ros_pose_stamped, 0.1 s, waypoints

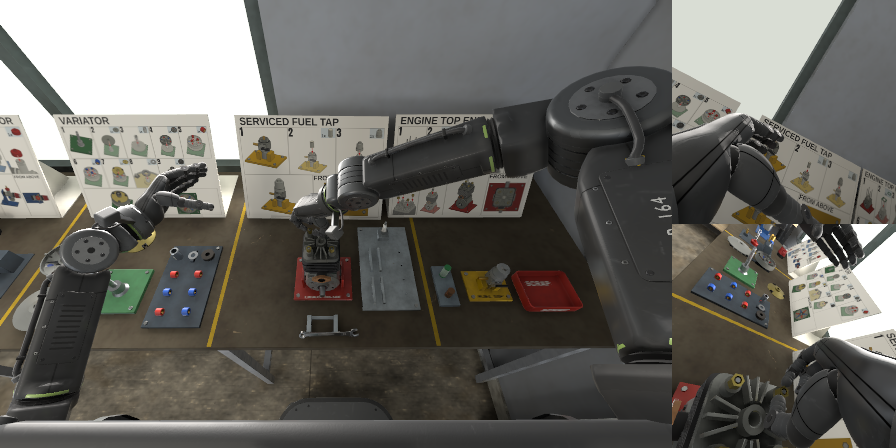R 478 57 182, 0 -1 -100, 42 91 -1, 6, tips 16 26 90, 15 53 93, 5 37 59, -8 34 53, -18 34 47. L 504 256 299, 38 -90 -22, -92 -35 -17, 81, tips 13 10 103, 18 -89 104, 3 -89 105, -11 -90 102, -24 -88 86. Base. Head 0 53. Camera 128 1 674, 60 0 -80, 0 -100 0
right_pose: {position: {x: 0.4783, y: 0.0566, z: 0.1821}, orientation: {x: 0.215, y: 0.977, z: -0.004, w: 0.000}}
right_gripper: {position: 0.0058}
right_thumb: {thumb_x: 0.0162, thumb_y: 0.0265, thumb_z: 0.0901}
right_index: {index_x: 0.0151, index_y: 0.0528, index_z: 0.0925}
right_middle: {middle_x: 0.0054, middle_y: 0.0370, middle_z: 0.0586}
right_ring: {ring_x: -0.0081, ring_y: 0.0337, ring_z: 0.0535}
right_little: {little_x: -0.0184, little_y: 0.0335, little_z: 0.0474}
left_pose: {position: {x: 0.5039, y: 0.2557, z: 0.2985}, orientation: {x: 0.611, y: -0.487, z: 0.548, w: 0.299}}
left_gripper: {position: 0.0806}
left_thumb: {thumb_x: 0.0126, thumb_y: 0.0103, thumb_z: 0.1033}
left_index: {index_x: 0.0178, index_y: -0.0890, index_z: 0.1043}
left_middle: {middle_x: 0.0033, middle_y: -0.0895, middle_z: 0.1053}
left_ring: {ring_x: -0.0106, ring_y: -0.0901, ring_z: 0.1021}
left_little: {little_x: -0.0236, little_y: -0.0879, little_z: 0.0857}
base: {forward: 0.0000, left: 0.0000, turn_left: 0.000}
head: {pan: -0.001, tilt: 0.921}

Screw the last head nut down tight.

right_pose: {position: {x: 0.4785, y: 0.0567, z: 0.1822}, orientation: {x: 0.215, y: 0.977, z: -0.003, w: 0.001}}
right_gripper: {position: 0.0016}
right_thumb: {thumb_x: 0.0038, thumb_y: 0.0292, thumb_z: 0.0901}
right_index: {index_x: 0.0244, index_y: 0.0488, index_z: 0.0926}
right_middle: {middle_x: 0.0054, middle_y: 0.0370, middle_z: 0.0578}
right_ring: {ring_x: -0.0081, ring_y: 0.0338, ring_z: 0.0536}
right_little: {little_x: -0.0182, little_y: 0.0335, little_z: 0.0474}
left_pose: {position: {x: 0.5042, y: 0.2559, z: 0.2984}, orientation: {x: 0.611, y: -0.488, z: 0.548, w: 0.299}}
base: {forward: -0.0003, left: 0.0000, turn_left: 0.000}
head: {pan: -0.005, tilt: 0.921}
